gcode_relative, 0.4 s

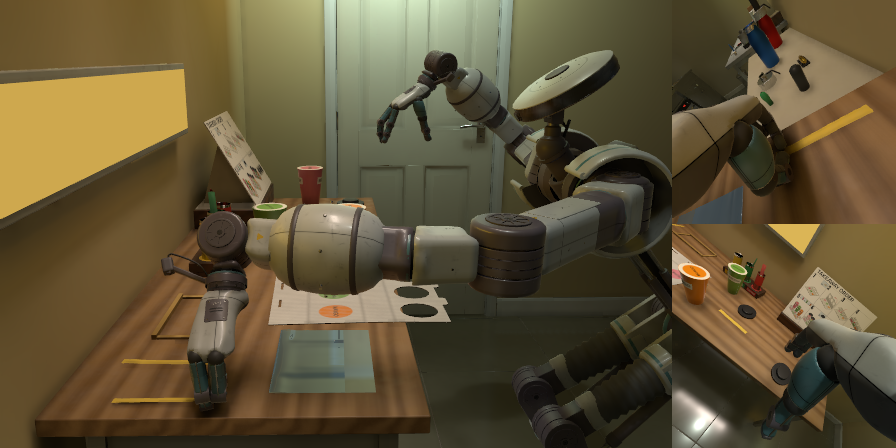R 478 -519 1111, 0 0 -100, 98 17 0, 119, tips 21 -14 152, 30 130 154, 6 130 155. L 888 644 848, 0 0 -100, 6 -100 0, 0, tips 24 -43 133, 28 -69 135, 8 -54 89. Base. Camera 693 1539 1359, 0 -97 -25, -100 0 -1

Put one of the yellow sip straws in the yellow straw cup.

T2 G91 G1 X0.1 Y-0.5 Z4.1
T2 M100 (middle) 0.0 -0.2 -4.7
